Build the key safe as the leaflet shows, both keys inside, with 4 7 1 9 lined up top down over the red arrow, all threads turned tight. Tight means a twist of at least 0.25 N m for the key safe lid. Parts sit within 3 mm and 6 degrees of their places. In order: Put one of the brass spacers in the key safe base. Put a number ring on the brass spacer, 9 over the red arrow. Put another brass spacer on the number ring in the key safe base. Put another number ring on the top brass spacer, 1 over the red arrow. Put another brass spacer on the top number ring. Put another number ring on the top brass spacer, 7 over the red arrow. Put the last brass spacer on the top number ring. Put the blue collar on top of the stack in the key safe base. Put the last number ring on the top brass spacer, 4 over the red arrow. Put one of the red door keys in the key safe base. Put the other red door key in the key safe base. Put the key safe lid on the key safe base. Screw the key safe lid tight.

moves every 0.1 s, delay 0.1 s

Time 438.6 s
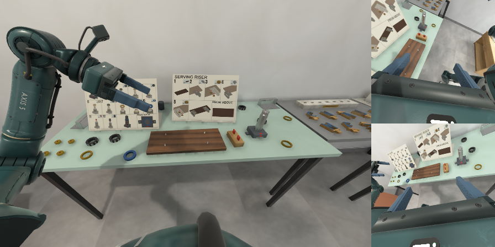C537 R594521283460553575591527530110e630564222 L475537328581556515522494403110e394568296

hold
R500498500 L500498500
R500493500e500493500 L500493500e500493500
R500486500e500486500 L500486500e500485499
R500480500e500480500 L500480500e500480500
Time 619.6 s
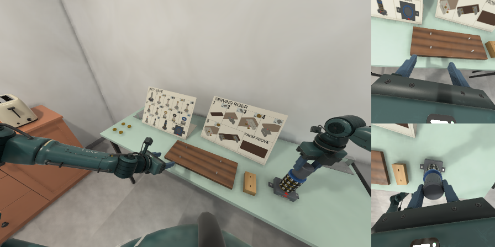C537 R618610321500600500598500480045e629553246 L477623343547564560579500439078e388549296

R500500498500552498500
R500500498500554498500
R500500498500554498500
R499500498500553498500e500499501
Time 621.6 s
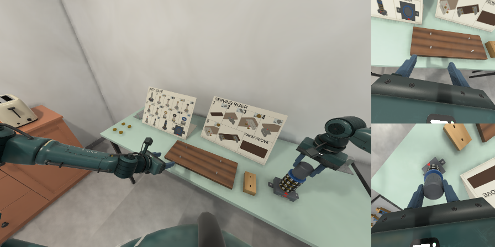C537 R617610320499600500452499588045e629555246 L477623343547564560579500439078e388549297

R502499500500554497500
R502499499499554498500
R502499499500553498500
R502499499500554498500e500499501
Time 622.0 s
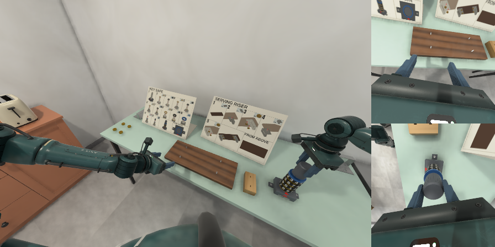C537 R617610320500600500531500595045e629555246 L477623343547564560579500439078e388549297

R502499498500554498500
R502499498500550499512
R502499498500531499500
hold
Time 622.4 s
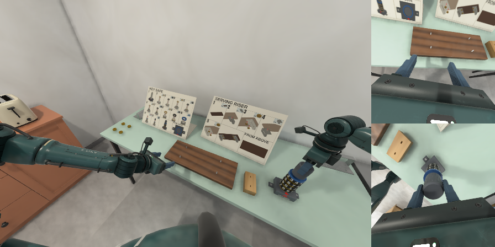C537 R618610320499600500587501549051e629556246 L477623343547564560579500439078e388548296

hold
R500500500500496500500
R500500500500477500500
R500500500500456501500
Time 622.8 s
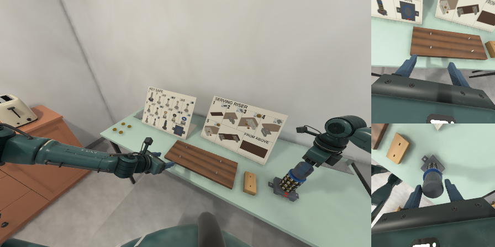C537 R618610320500600500586500551057e629556246 L477623343547564560579500439078e388548297

R500500500499446501500
R500500500499445501500e500497502
R500500500499445501500
R500500500499445501500
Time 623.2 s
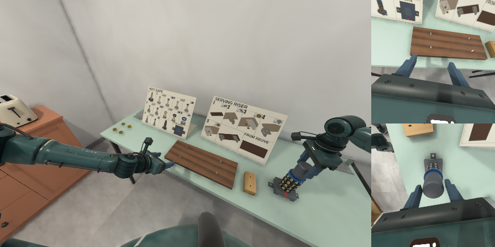C537 R618610320500600500523500597057e629555246 L477623343547564560579500439078e388549297

R500500500499445501500
R500500500499445501500
R500500500499445501500e501496499
R500500500499445501500
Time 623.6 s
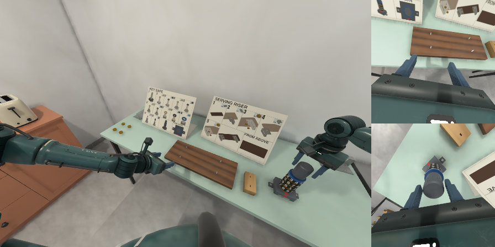C537 R618610320500600500443501582057e629555246 L477623343547564560579500439078e388549297

R500500500499445502500
R500500500499444502500
R500500500499445501500
R500500500500445501500
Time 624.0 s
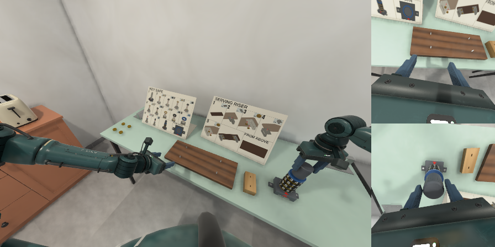C537 R618610320500600500401500513057e629554246 L477623343547564560579500439078e388548297

R500500500500445501500
R500500500499446501500e500496502
R500500500499445501500
R500500500499445501500
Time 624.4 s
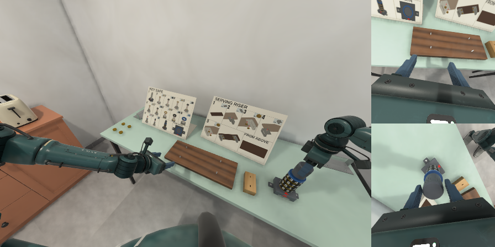C537 R618610320500600500424500435057e629554246 L477623343547564560579500439078e388549297

R500501499499445501500
R500500500499444501500
R500500500500444501500
R500501500500449501500
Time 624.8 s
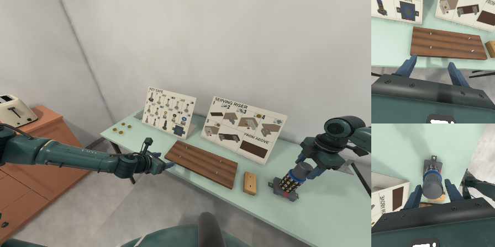C537 R618610320500600499497499400057e629553247 L477623343547564560579500439078e388549297

R500507500500468500500
R500513500500489500500
R500510500
hold
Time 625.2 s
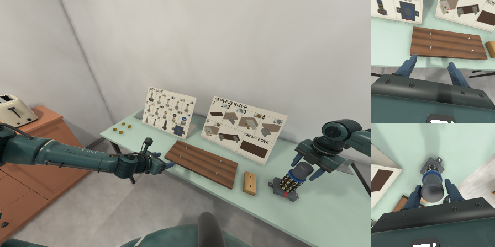C537 R618614320500600500536500407057e629554246 L477623343547564560579500439078e388549297

hold
R500500500500500500460
R500500500500500500460
R500500500500500500460
R500500499499500500460
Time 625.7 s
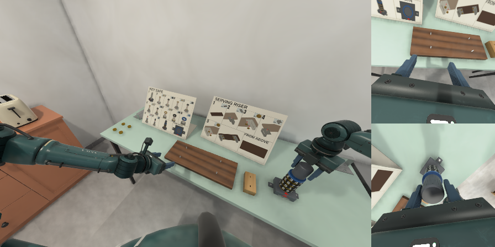C537 R618614320500600500536500407048e629555246 L477623343547564560579500439078e388549297

R501500499499500500490
R501500499499500500490
R501500499499504499490e500496503
R501500499499524499500
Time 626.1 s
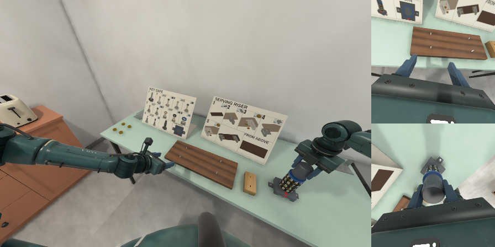C537 R618614320500600501536501407046e629555246 L477623343547564560579500439078e388549297

R501500499499544499500
R501500499499554498500
R501500499499555498500
R501500499499556498500
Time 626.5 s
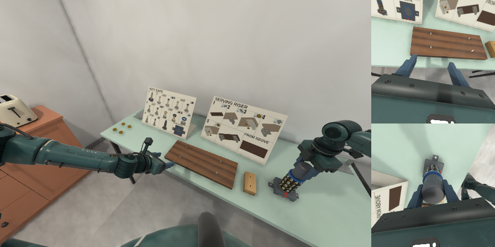C537 R618614320500600501482501402046e629554246 L477623343547564560579500439078e388549297

R501500499500556499500
R501499499500556499500e500499501
R500499499500556499500
R501499499501556498500
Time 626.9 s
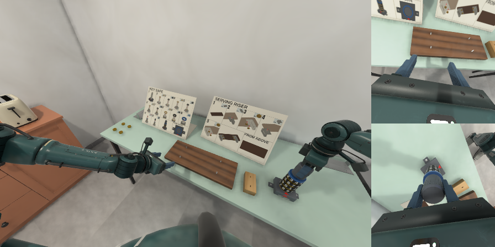C537 R618614320500600500415500447046e629555246 L477623343547564560579500439078e388549297

R501499499501556498500
R501499499500556498500
R501499499500556497500e500499500
R501499499500555497500
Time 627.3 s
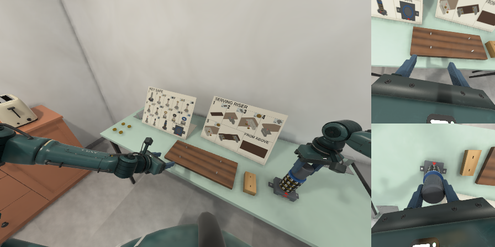C537 R618614320498600500404498529046e629556246 L477623343547564560579500439078e388549296

R501499499500555497500
R501499499500555496500
R501499499499556496500
R501499498499556497500e500499501
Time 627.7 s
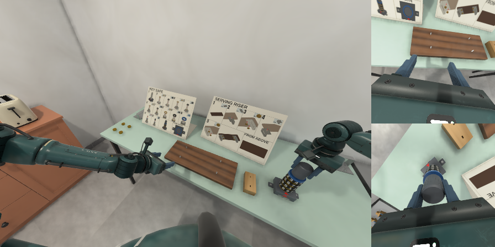C537 R618614320499600501456499590046e629556246 L477623343547564560579500439078e388549297

R501499498499555498500
R500499498499556498500
R500499499499555498500
R500499499499555499500
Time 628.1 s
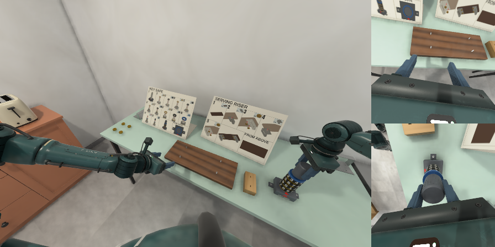C537 R618614320500600501539499592046e629556246 L477623343547564560579500439078e388548296

R500499499500551499500e500499501
R500499499500532499500
hold
hold
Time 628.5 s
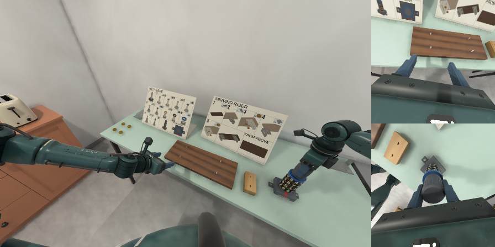C537 R618614320500600500588500547046e629557246 L477623343547564560579500439078e388548296

R500499499500500499500
hold
hold
R500499499500500499511
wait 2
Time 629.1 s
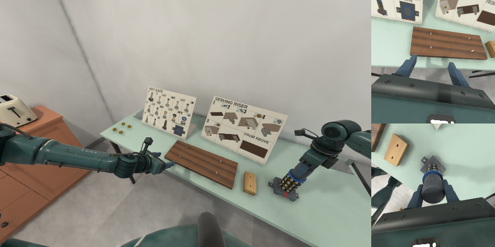C537 R618614320500600500589500545046e629557246 L477623343547564560579500439078e388548296

R500499500500499500500
R500500501500495500500
R500500501500477500500
R500500500499457501500
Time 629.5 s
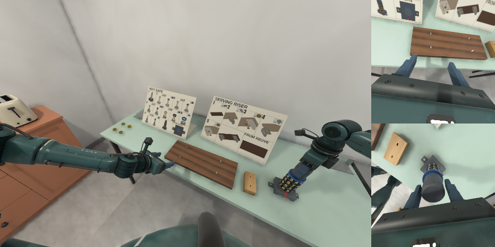C537 R618614320500600500588500548056e629557246 L477623343547564560579500439078e388548297

R500500500499447501500
R500500500499446501500
R500500500499446501500
R500500500499445501500
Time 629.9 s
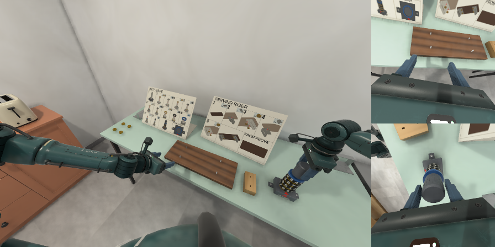C537 R618614320500600500535500594056e629557246 L477623343547564560579500439078e388548297

R500500500499446502500e501495499
R500500500499447502500
R500500500500446501500
R499500500499446501500
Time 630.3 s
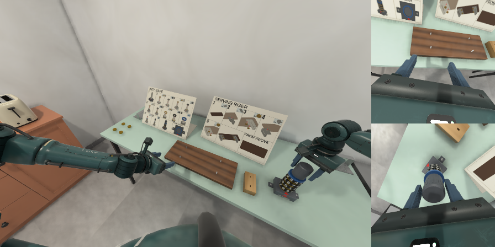C537 R618614320500600499454500589056e629555247 L477623343547564560579500439078e388549297

R500500500499445501500
R500500500499446501500
R500500500499446501500
R500500500499446501500
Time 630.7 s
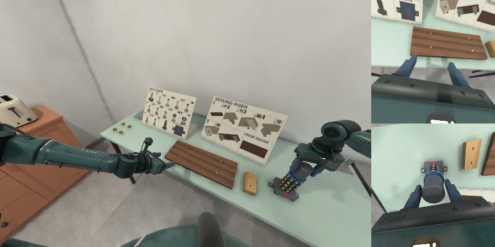C537 R618614320500600500404500527056e629556246 L477623343547564560579500439078e388549297

R500500500499446501500e501496499
R500500500500446501500
R500499500500445501500
R500500500499446501500
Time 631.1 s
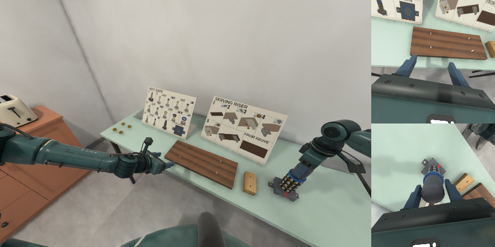C537 R618614320500600500415500448056e629554246 L477623343547564560579500439078e388548297

R501500500499446501500
R500500500499446501500
R500500500499446501500
R500500500499446501500e500497502
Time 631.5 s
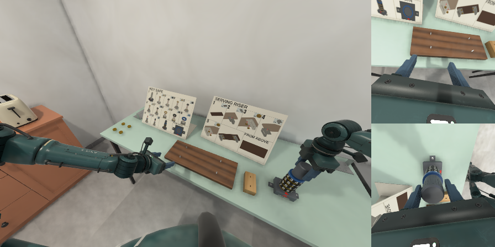C537 R618614320500600500480500402056e629554246 L477623343547564560579500439078e388548297

R500500500499446501500
R500500500500450501500
R500500500500468501500
R501500500500489500500
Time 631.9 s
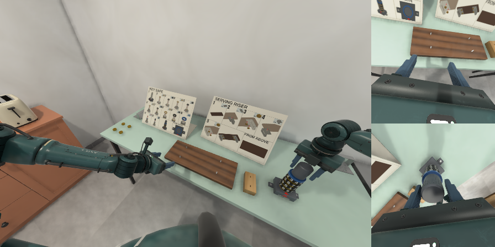C537 R618614320500600500557500418056e629554247 L477623343547564560579500439078e388549297

hold
R500500500500500500460
R500500500500500500460
R500500500500501500460
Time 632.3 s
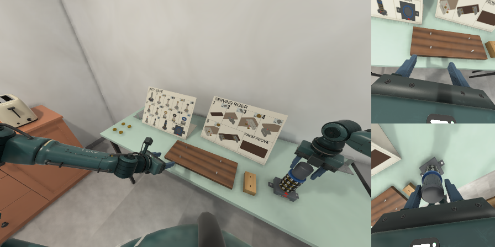C537 R618614320500600500565500424052e629554247 L477623343547564560579500439078e388549297

R501500499500501500460
R501500499499504500490
R501500499499523499490
R501500499500543498490
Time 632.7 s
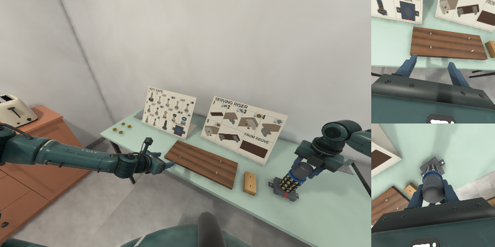C537 R618614320500600500563500422045e630554246 L477623343547564560579500439078e388549297

R501500499500552498500e500498501
R501500499500555498500
R501500499500556498500
R501500499500555498500
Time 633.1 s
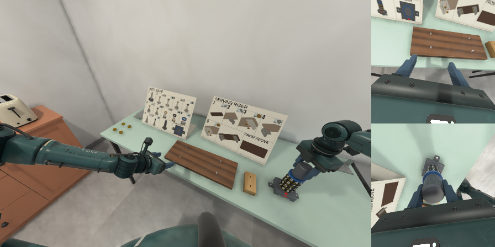C537 R618614320499600500496500400045e630554246 L477623343547564560579500439078e388549297

R501499499500555498500
R501499499500555499500
R501499499500555499500e500499500
R501499499501555498500
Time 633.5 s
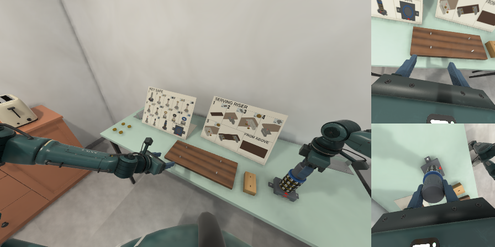C537 R618614320500600500424500435045e629555246 L477623343547564560579500439078e388549296

R501499499501554498500
R500499499501555498500
R501499499501555498500
R501499499501554497500e501498498
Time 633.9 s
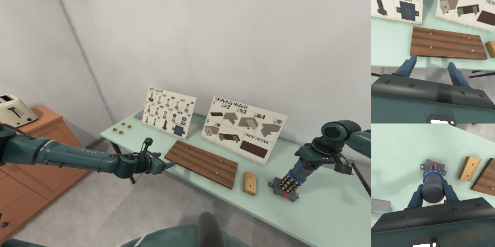C537 R618614320499600499401499512045e629556246 L477623343547564560579500439078e388549296

R501499499500554497500
R501499499500555497500
R501499499500554497500
R501499498499555497500
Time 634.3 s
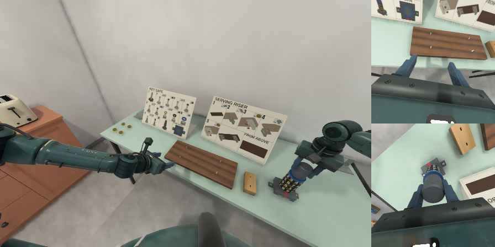C537 R617614320498600501441498581045e629556246 L477623343547564560579500439078e388549297

R500499498499554498500
R500499498499554498500e500498502
R500499499499554498500
R500499499499554498500
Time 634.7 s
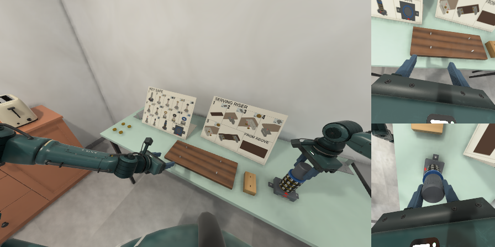C537 R618614320499600501520499598045e629556246 L477623343547564560579500439078e388549296

R500499499499554499500
R500499499500551499512
R500499499500532499500
hold
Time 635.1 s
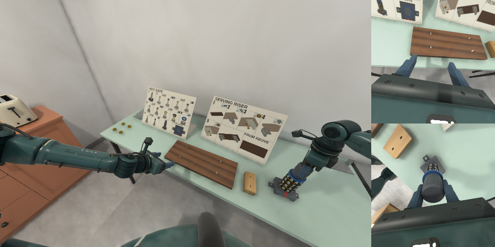C537 R618614320500600500584500554049e629557246 L477623343547564560579500439078e388548296

hold
R499500501500496500500
R500500500500477501500
R500500500499456501500
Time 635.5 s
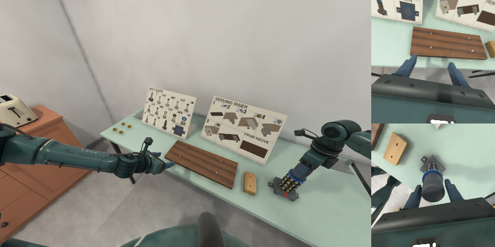C537 R618614320501600500588500547057e629557246 L477623343547564560579500439078e388548297

R500500500499447501500
R500500500499447501500e501495500
R500500500499447501500
R500499500499446501500
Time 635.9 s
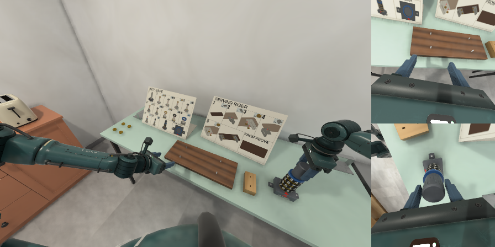C537 R618614320500600499535500594057e629556246 L477623343547564560579500439078e388548297

R500500500499445502500
R500500500499446502500
R500500500500446501500
R500500500500446501500
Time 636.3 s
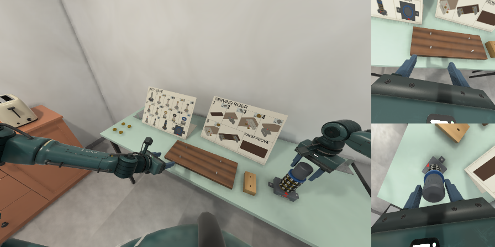C537 R618614320500600499454501589057e629556246 L477623343547564560579500439078e388548297

R500500500499445501500
R500500500499446501500e500497502
R500500500499446501500
R501500500499445501500
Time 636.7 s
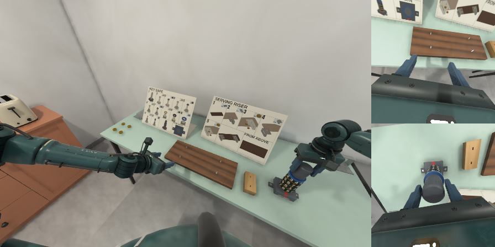C537 R618614320500600500404500528057e629555246 L477623343547564560579500439078e388549297

R500500500499445501500
R500500500499446501500
R500500500500446501500e501496500
R500500500500446501500
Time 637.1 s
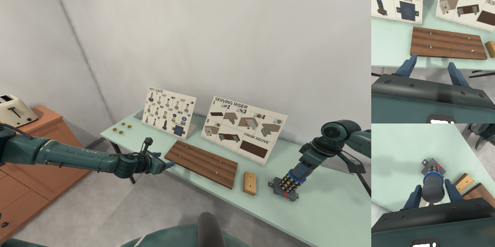C537 R618614320500600499415500448057e629555247 L477623343547564560579500439078e388549297

R500500500499446501500
R500500500499446501500
R500500500499446501500
R500500500499446501500
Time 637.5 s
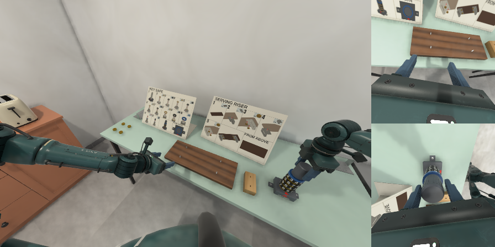C537 R618614320500600500481500402057e629554247 L477623343547564560579500439078e388548297

R500500500499446501500
R500500500500450501500e501496499
R500500500500468501500
hold
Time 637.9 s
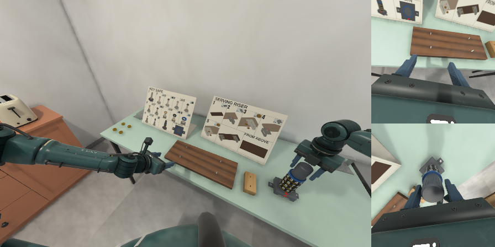C537 R618614320500600500556500417057e629554247 L477623343547564560579500439078e388548297

R500500500
R500500500500500500460
R500500500500500500460
R500500500500500500460
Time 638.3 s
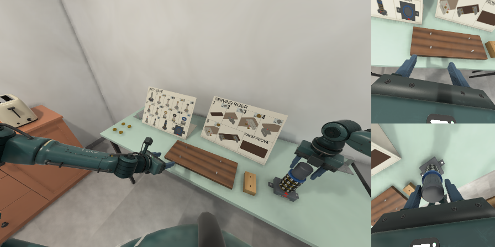C537 R618614320500600500565500424053e629553247 L477623343547564560579500439078e388549297

R501500499500501500460
R501500499500500499490
R501500499500500499490
R501500499500500499490
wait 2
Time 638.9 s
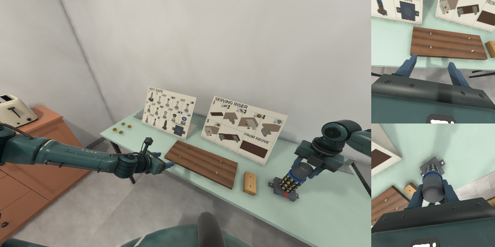C537 R618614320500600500565500424045e630553246 L477623343547564560579500439078e388549297

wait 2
R501500499500522499500
R501500499500545499500
R501500499500553498500
R501500499500553498500
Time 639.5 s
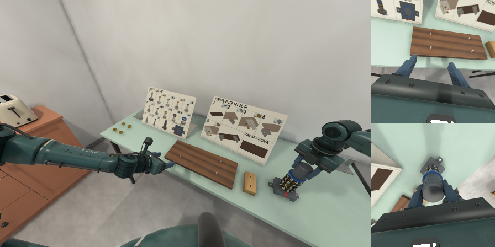C537 R617614320499600500528500404045e629554246 L477623343547564560579500439078e388549297

R501500499500554498500e500499501
R501500499500554498500
R501500499500554498500
R501499499500553498500
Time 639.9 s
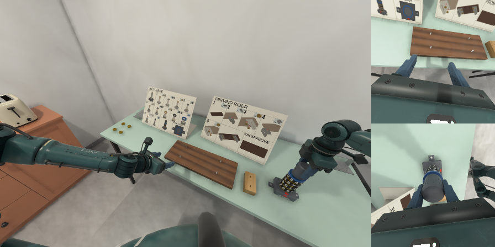C537 R618614320500600500451500413045e629554247 L477623343547564560579500439078e388548296

R501499499500554498500
R501499499501554498500
R501499499501553498500e501498497
R501499499501552498500
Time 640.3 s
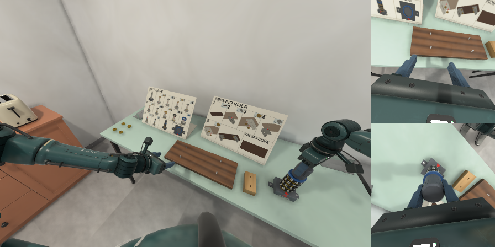C537 R618614320499600499404499474045e629555247 L477623343547564560579500439078e388548296

R501499499501553497500
R501499499501553497500
R501499499501554497500
R501499499500554497500
